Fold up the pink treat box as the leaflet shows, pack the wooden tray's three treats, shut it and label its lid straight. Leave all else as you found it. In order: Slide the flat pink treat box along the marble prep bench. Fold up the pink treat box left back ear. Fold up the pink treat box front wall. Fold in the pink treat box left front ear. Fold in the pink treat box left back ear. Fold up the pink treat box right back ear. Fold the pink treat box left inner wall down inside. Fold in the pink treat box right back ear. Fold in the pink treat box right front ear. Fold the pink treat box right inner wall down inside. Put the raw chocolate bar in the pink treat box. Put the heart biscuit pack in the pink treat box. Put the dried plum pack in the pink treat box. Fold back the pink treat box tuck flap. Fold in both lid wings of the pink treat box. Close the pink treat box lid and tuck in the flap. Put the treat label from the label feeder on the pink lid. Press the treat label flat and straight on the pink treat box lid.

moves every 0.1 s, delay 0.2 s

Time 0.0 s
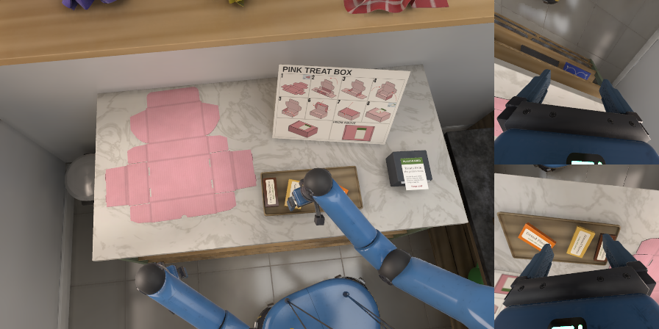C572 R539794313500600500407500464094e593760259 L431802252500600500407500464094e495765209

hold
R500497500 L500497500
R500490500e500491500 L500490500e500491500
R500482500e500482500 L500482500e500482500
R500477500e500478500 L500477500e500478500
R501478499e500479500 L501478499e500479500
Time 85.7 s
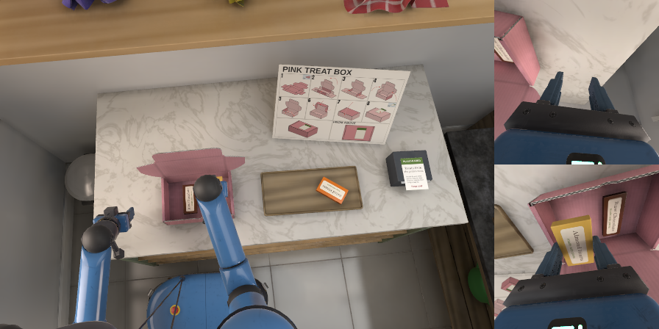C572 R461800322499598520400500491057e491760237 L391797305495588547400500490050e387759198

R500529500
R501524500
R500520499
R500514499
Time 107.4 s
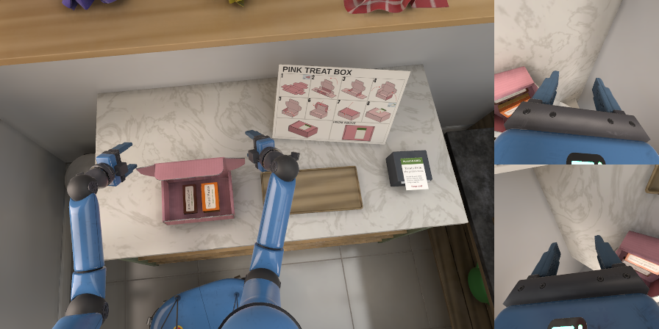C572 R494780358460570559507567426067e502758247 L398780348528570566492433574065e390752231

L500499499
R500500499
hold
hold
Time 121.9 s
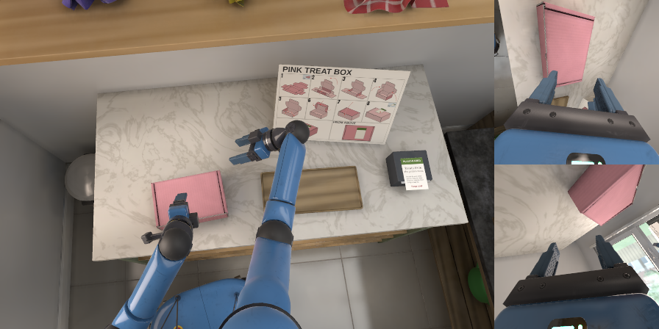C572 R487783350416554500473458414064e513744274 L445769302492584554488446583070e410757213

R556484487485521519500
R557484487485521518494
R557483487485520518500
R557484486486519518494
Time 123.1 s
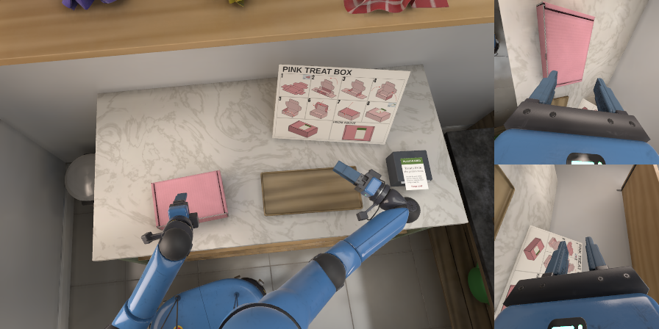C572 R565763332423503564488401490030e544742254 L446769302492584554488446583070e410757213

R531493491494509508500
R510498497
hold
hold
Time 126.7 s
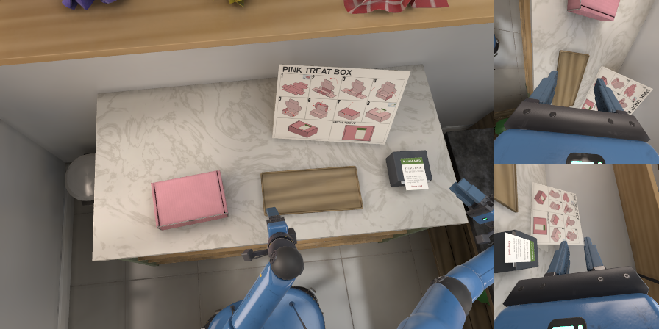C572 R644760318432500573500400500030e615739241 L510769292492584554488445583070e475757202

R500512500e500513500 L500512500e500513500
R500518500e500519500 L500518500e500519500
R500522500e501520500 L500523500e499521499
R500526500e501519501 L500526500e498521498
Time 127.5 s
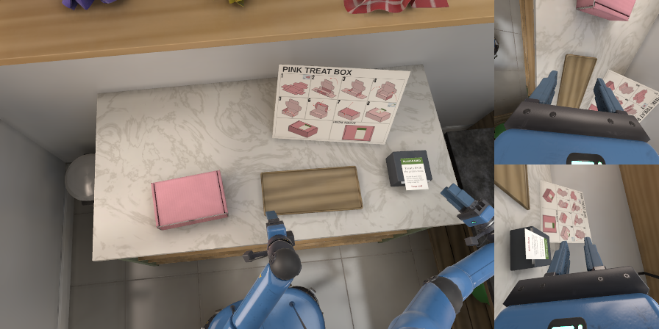C572 R644775318432500573500400500030e616753241 L511784292492584554488446583070e475771201

R500520500e500521500 L500520500e500520500
R500519500e499521499 L500519500e500520501
R500519499e499521500 L500519500e500520500
R500520499e500520500 L500520500e500520500
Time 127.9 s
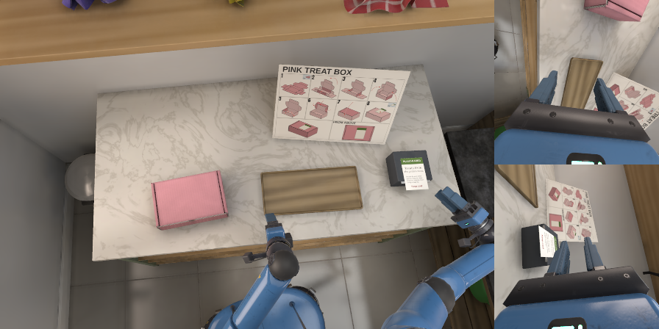C572 R644785318432500573500400500030e616762241 L510794292492584554488446583070e475781201

R500519500e500520500 L500519500e500520500
R500518500e499521500 L500518500e500520501
R499515500e498522499 L500514500e501520502
R500509500e498517499 L500509500e501514502
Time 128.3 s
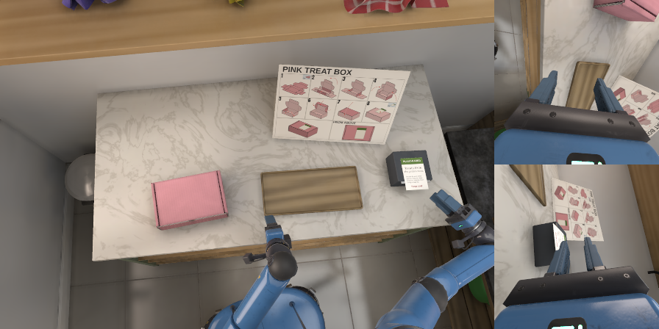C572 R644793318432500573500400500030e616771241 L510802292492584554488445583070e475790201

hold
hold
hold
hold
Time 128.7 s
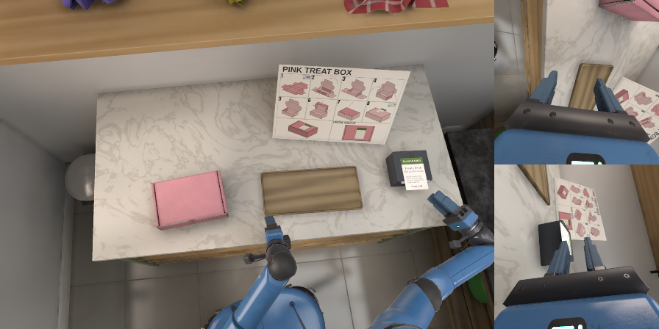C572 R644796318432500573500400500030e615775241 L511804292492584554488445583070e476793202

hold
R497514502
R495526505
R491520510
R488508514
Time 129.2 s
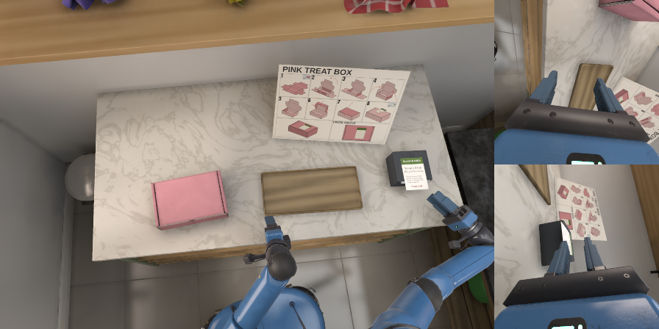C572 R643800319432500573500400500030e617774242 L510805292492584554488445583070e475793202

R486503515
R486501514
R490501510
R494500506
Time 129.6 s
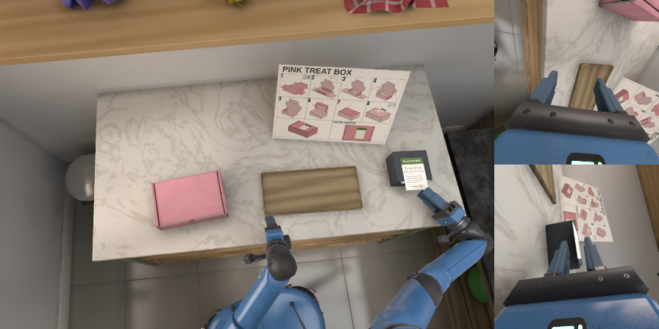C572 R638804325431500573500400500030e614775245 L511805292492584554488446583070e475793202

hold
hold
R500500500500501500470
hold
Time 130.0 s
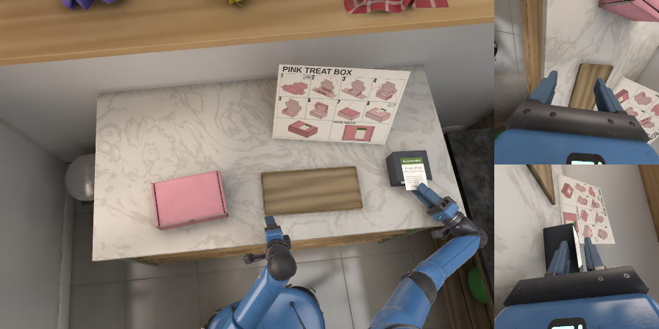C572 R636804327431500573500400500030e612776245 L511805292492584554488445583070e475793202

hold
hold
hold
hold
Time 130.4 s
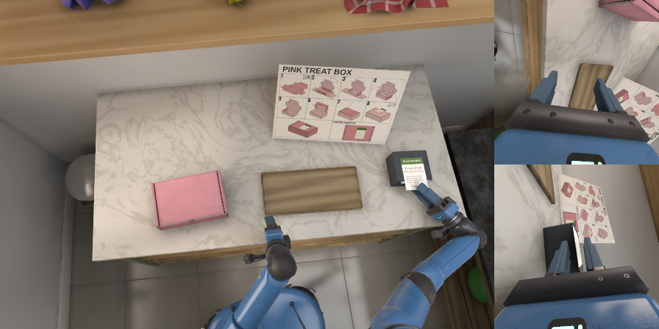C572 R636804327432500573500400500015e612776245 L510805292492584554488445583070e475793202

hold
hold
hold
R500499500
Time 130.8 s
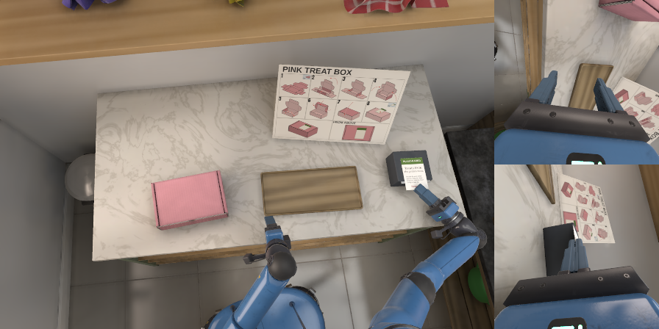C572 R636804327432500573500400500000e612776245 L510805292492584554488445583070e475793202

R500497499
R501492498
R502485497
R504475495
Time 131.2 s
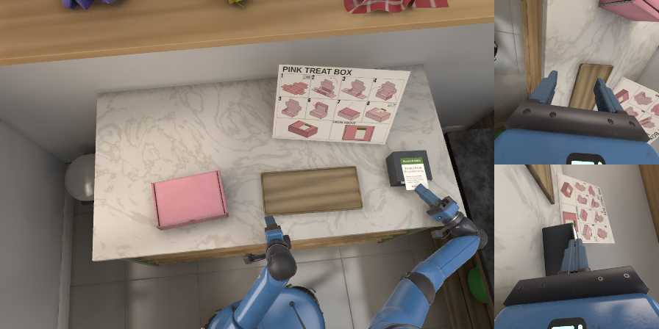C572 R636803327432500573500400500000e611777244 L510805292492584554488446583070e475793202

R504472495
R503482496
R501494499
L500500500
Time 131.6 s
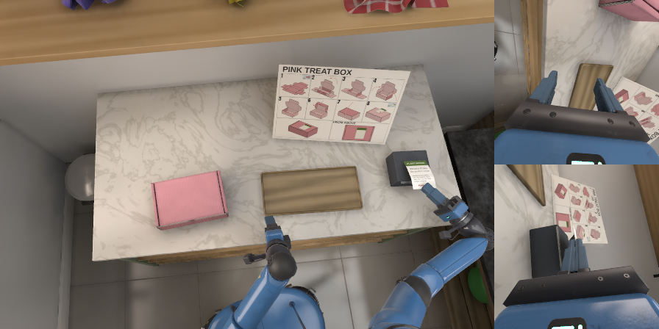C572 R637793325432500574500400500000e610779242 L510804292492584554488445583070e475793202

hold
R496499500 L496499501500500499489
R476497499500499500500 L477496508499498491500
R455496498499498500500 L458492516498496483479
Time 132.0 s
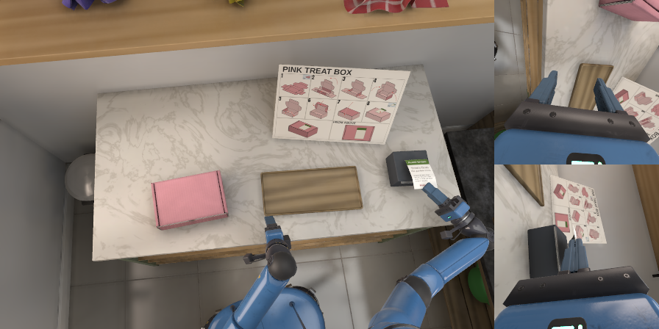C572 R637793326432500573500400500000e609779242 L510804292492584554487446583070e475793202

R444496498 L448491521497496480500
R443495498499499500500 L446490522497496480483
R445496497499498500500 L448490522498496480500
R446497497 L450490522498496480490
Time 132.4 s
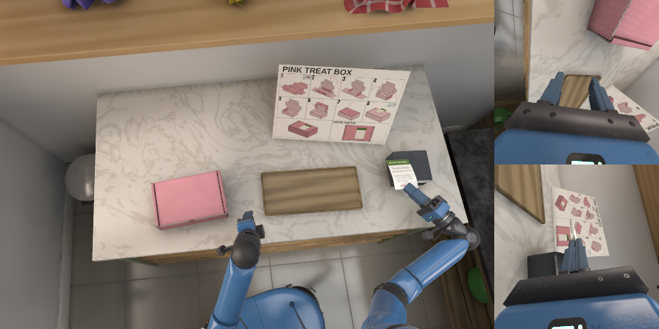C572 R615791325431502572499400502000e591790235 L489801300513585551468455584039e466793205

R447498497500498501500 L450490522498496481500
R446498497 L450490523498496481489
R445497497499498500500 L449491524498496481500
R445497496 L448491524498495481491
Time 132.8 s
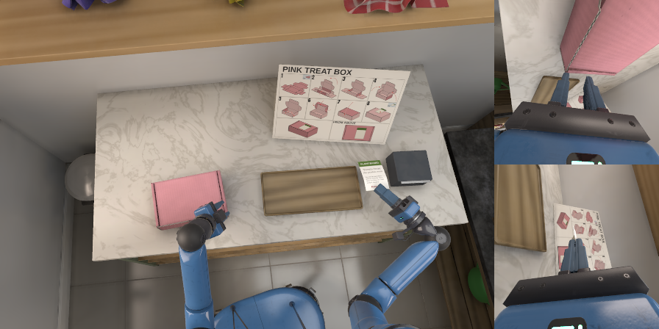C572 R591790323429502571500400503000e575795226 L467796310536579549452470582018e455791213

R446498496499498500500 L449490524498495480500
R447499496 L451490523498496481492
R447499496499498500500 L452491523498496483500
R446499496 L457492521499496484500
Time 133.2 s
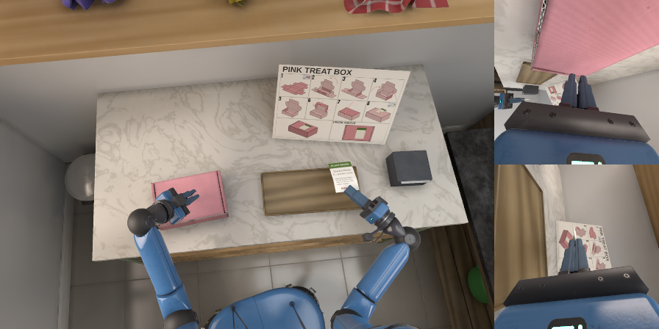C572 R566789322428504569499400505000e564797216 L444792321555567550440490579000e441783224

R446499496499499500500 L474495512499497490500
R446499495499498500500
R447499495
R448499495499499500500
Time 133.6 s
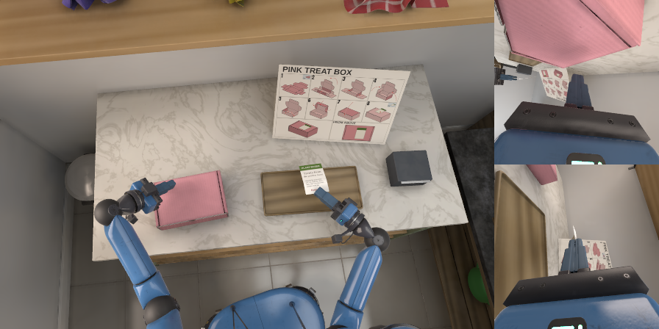C572 R542789320426505567499400507000e560797206 L431790327563558551436501577000e432777229

R447499495499499500500 L501500500
R446500496499498500500
R446500496499498500500
R446500495499499500500
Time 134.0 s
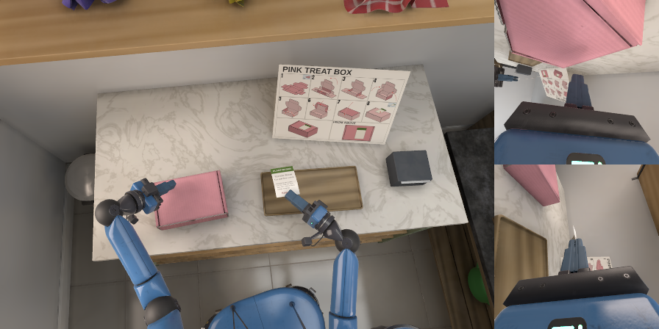C572 R518788318425506565498400508000e562796200 L432790326562559551436500577000e433777229

R446500495499499500500
R446499495498498500500
R445499495
R445500495499499500500
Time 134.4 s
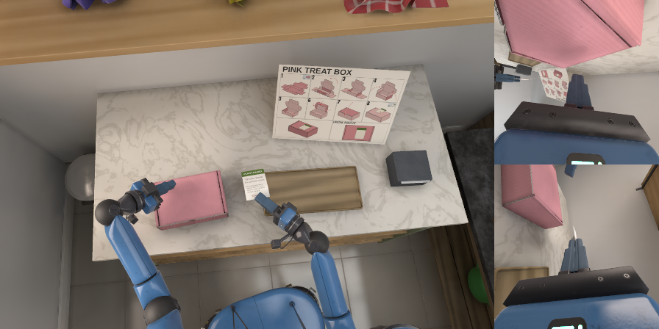C572 R494788315423508564498401510000e566797204 L432790326562559551436500577000e433777229

R445500494499498500500
R445499494498498499500
R446499494
R447500494499499500500
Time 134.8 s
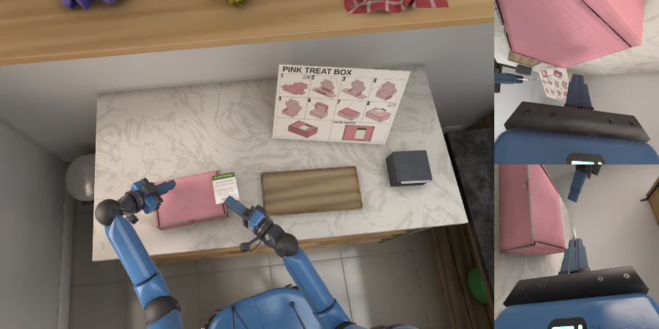C572 R470787312422509562498401512000e563797213 L432790327562559551436500577000e433777229

R455507495499499500500
R466512497499499499500
R482509499
hold
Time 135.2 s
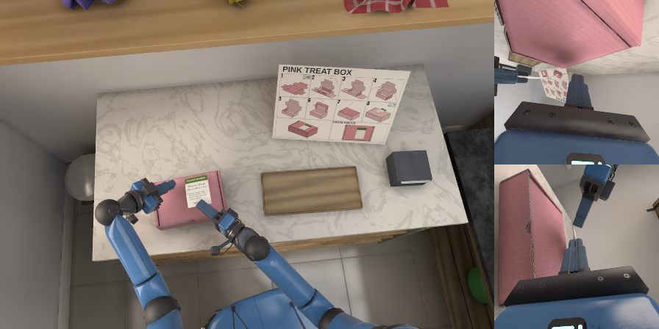C572 R450790310422510561497401513000e555797221 L432790327562559551436500577000e433777229

R500500500
hold
R500501500 L502500500
R500505500 L514504503
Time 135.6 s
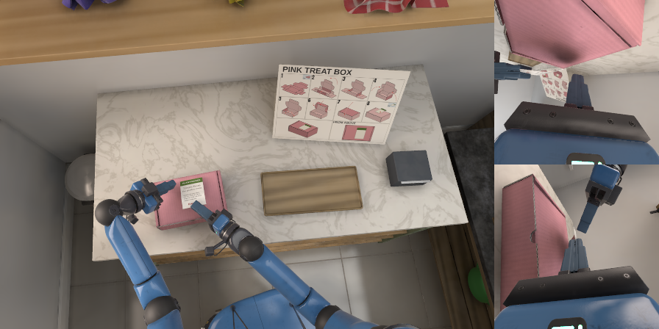C572 R449791310421510561497401513000e554796221 L432790326562559551436500577000e433777229

R501508500 L527507505
R501508500 L532509505500501500500
R501507499499500500500 L529510505
R500507498496500499500 L519514503
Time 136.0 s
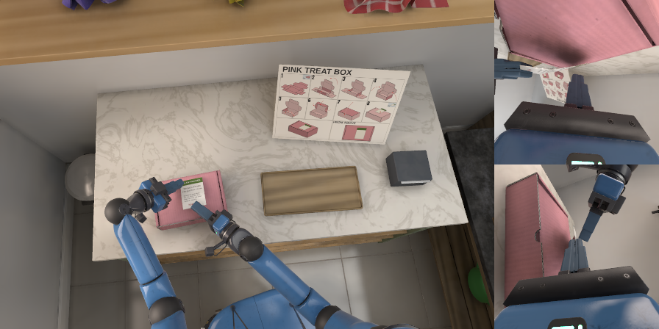C572 R449794310421510561497401513000e554797221 L441793328563559551437500577000e437779229

R500508497493500499500 L508517501
R500508498491500499500 L502515500
R500508499491500498500 L500511500
L500508500
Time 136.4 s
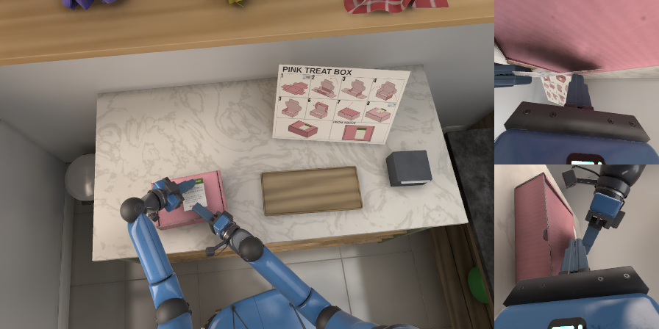C572 R449797309422517560496403523000e554797221 L447800329563559551437500578000e440781227

R501500500499500500514 L500507500
hold
hold
hold
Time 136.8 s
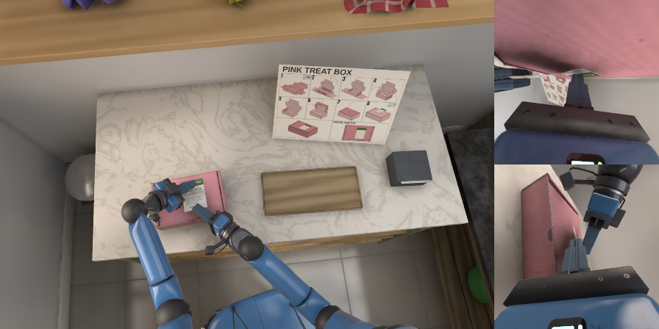C572 R449798309422521559494404527002e554796221 L447801329563558551437500578000e440781227

hold
R500499501
R500497501
hold
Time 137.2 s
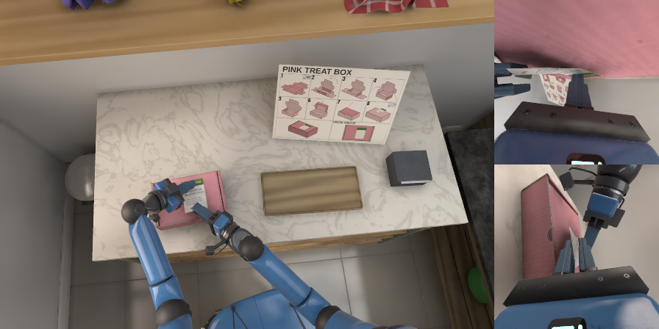C572 R449798309422521559495404526014e554796221 L446801329563558552437500578000e440781227

R500499500
R507498496
R515496490 L500506499
R518492487 L501501496
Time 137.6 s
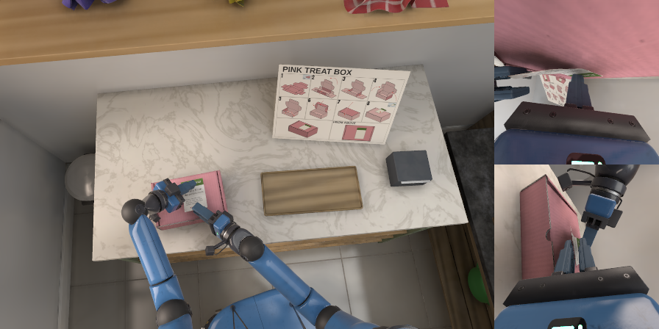C572 R451797308422521559495404527014e555797220 L446801330563558552437500578000e440781227

R518487487 L502495491
R515475489 L504492483
R511468491 L504494476
R506477494 L503501481
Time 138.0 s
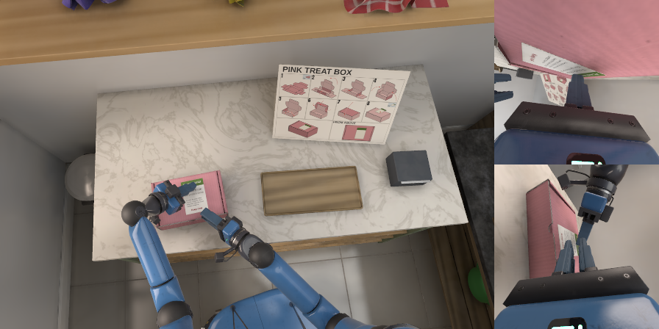C572 R458790302422521559495404527014e561797215 L447799325563559551437500578000e441784224

L502508491
L501511498500500500500
L500510500
L500507500
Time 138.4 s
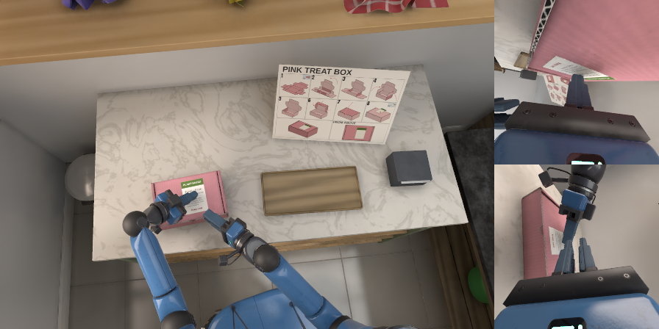C572 R460784301422521559495404527014e561797215 L448801320563559551437500577000e443786219

L500506499
L501500497
L501494492
L503491484
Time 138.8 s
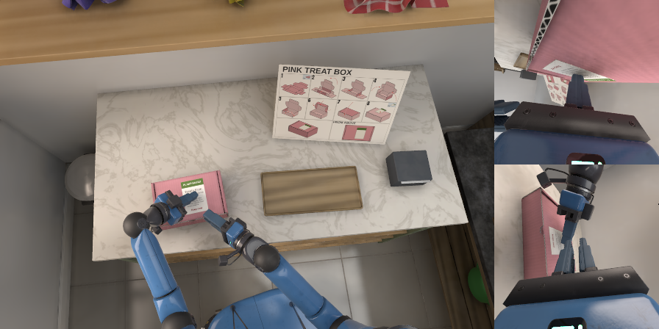C572 R460785301422521559495404526014e561797215 L449801319563559551437500577000e443787218

L505494476
L505501481
R503498499500500500526 L502507490
R514492499 L500511498
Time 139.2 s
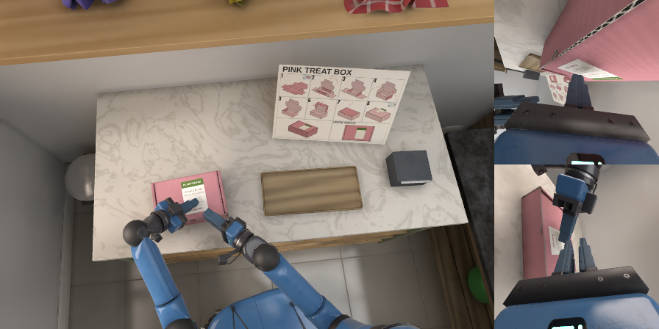C572 R460784301422521559495404527014e561797215 L450800311562559551437500577000e445790212

R527486497500500500540 L500511501
R534482496500500500540 L501507500
R536481496500500500540 L501506498
R535481496500500500540 L500498500
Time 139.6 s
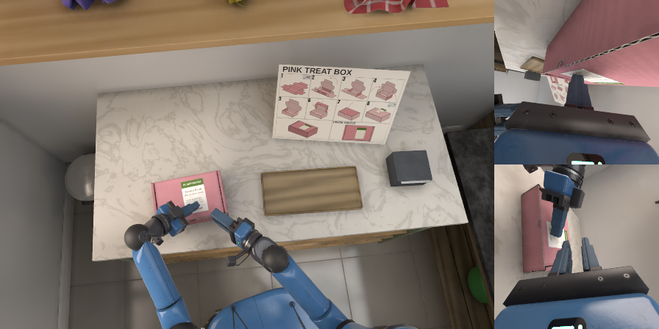C572 R470779299422521559495404527037e566797210 L450802311563558552437499577000e446790211

R531483497500500500540 L499487501499500500510
R519489499500500500528 L499474501500500500506
L497468498500500500527
L488468493
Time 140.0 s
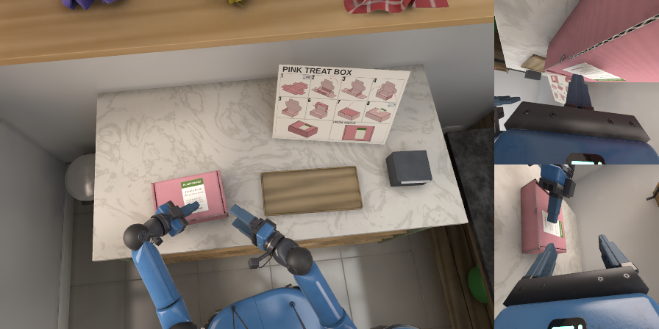C572 R483772298422521559495404527094e569797204 L450796311563558551437500577000e445790213

L478472487500500500540
L472476484500500500540
L469479483500500500540
R500500500 L467480482500501500540
